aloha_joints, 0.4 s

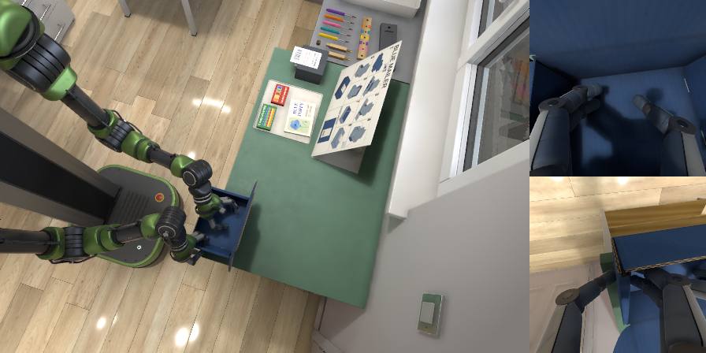R joints -26 10 103 -39 -108 -71, 541 -67 795, 33 14 -93, -2 99 14, 17, tips 0 -10 143, 12 25 147, -12 24 147. L joints -11 4 103 37 -75 75, 597 69 782, 61 -4 -79, -19 -98 -9, 43, tips 0 30 145, 12 -29 146, -12 -32 145. Torso joints 534. Base. Camera 738 -102 1995, -5 28 -96, 95 29 3
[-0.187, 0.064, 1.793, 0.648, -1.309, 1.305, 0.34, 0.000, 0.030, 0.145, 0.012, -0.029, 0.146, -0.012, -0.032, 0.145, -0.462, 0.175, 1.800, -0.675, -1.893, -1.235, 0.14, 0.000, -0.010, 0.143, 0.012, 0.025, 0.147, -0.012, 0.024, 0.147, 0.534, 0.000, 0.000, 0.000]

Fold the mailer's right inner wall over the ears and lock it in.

[-0.186, 0.064, 1.760, 0.646, -1.299, 1.297, 0.35, 0.000, 0.031, 0.145, 0.012, -0.030, 0.146, -0.012, -0.031, 0.146, -0.460, 0.176, 1.801, -0.680, -1.895, -1.235, 0.00, 0.000, 0.010, 0.131, 0.012, 0.001, 0.138, -0.012, 0.001, 0.138, 0.532, 0.000, 0.000, 0.000]
